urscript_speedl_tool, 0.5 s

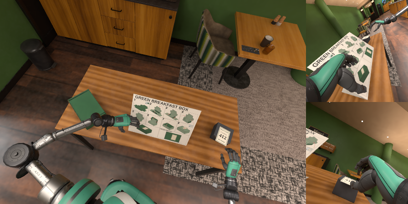R 520 931 181, 3 46 89, 24 -86 45, 40, tips 15 19 124, 21 74 125, 4 74 126, -13 75 122, -28 77 109. L -57 901 308, 36 93 -4, -90 33 -27, 80, tips 15 1 125, 21 -94 126, 4 -94 125, -12 -95 122, -27 -94 107. Base. Camera 1065, 8 87 48, 100 -9 0

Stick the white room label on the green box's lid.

speedl(in_tool([-0.026, -0.046, 0.127, 0.00, 0.01, -0.01]), a=5) # right
rq_move(149) # right
set_thumb([0.000, 0.000, 0.000]) # right
set_index([0.000, 0.000, 0.000]) # right
set_middle([0.000, 0.000, 0.000]) # right
set_ring([0.000, 0.000, 0.000]) # right
set_little([0.000, 0.000, 0.000]) # right
speedl(in_tool([0.000, 0.000, 0.000, 0.00, 0.00, 0.00]), a=5) # left
rq_move(41) # left
set_thumb([0.000, 0.000, 0.000]) # left
set_index([0.000, 0.000, 0.000]) # left
set_middle([0.000, 0.000, 0.000]) # left
set_ring([0.000, 0.000, 0.000]) # left
set_little([0.000, 0.000, 0.000]) # left
set_base([0.000, 0.000, 0.000])
